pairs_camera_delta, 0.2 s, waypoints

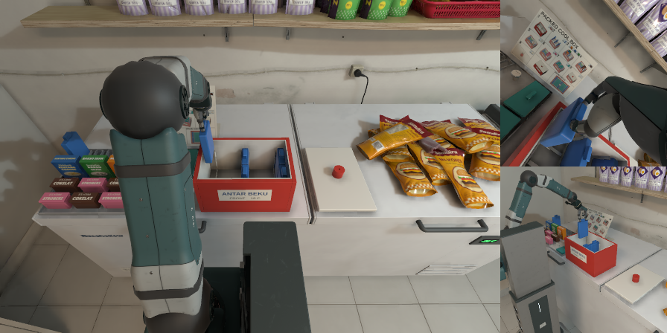R -169 -153 859, -3 67 74, -1 -74 67, 20, tips 15 23 124, 14 71 125, 7 45 63. Base. Head -90 48. Camera 865, 0 -67 -74

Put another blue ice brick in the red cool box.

position x=-3 y=+8 z=+8 rotation rx=+0.1 ry=-0.1 rz=+0.0 grip=-15 thumb thumb_x=+2 thumb_y=+23 thumb_z=-7 index index_x=+4 index_y=-23 index_z=-7 middle middle_x=+0 middle_y=+0 middle_z=+0 | base forward=+0 left=+0 turn_left=+0.0
